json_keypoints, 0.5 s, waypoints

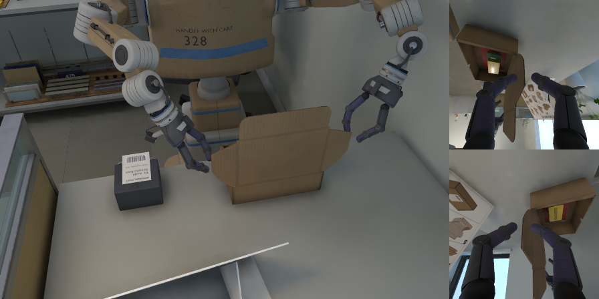R 585 -97 176, 19 51 -84, -94 34 0, 23, tips 0 -20 146, 0 19 147. L 573 283 199, 21 -50 -84, 92 40 0, 24, tips 0 21 146, 0 -20 147. Base. Camera 1261 -153 832, -73 11 -67, 17 99 -2
{"right": {"points": [562.4, -158.1, 276.7, 604.7, -104.3, 175.9, 564.6, -89.6, 175.9], "thumb": [0.0, -20.2, 145.7], "index": [0.0, 19.1, 146.6]}, "left": {"points": [547.4, 342.6, 300.3, 593.3, 291.7, 199.4, 553.0, 274.2, 199.5], "thumb": [0.0, 20.7, 146.1], "index": [0.0, -19.8, 146.5]}, "base": [0.0, 0.0, 0.000]}

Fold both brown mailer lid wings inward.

{"right": {"points": [565.1, -139.7, 262.2, 608.7, -86.1, 161.6, 567.6, -70.9, 161.5], "thumb": [0.0, -20.6, 145.8], "index": [0.0, 19.8, 146.9]}, "left": {"points": [551.8, 324.0, 284.5, 598.1, 272.4, 184.1, 557.9, 255.0, 184.1], "thumb": [0.0, 20.9, 146.1], "index": [0.0, -19.6, 147.0]}, "base": [0.1, 0.0, 0.000]}
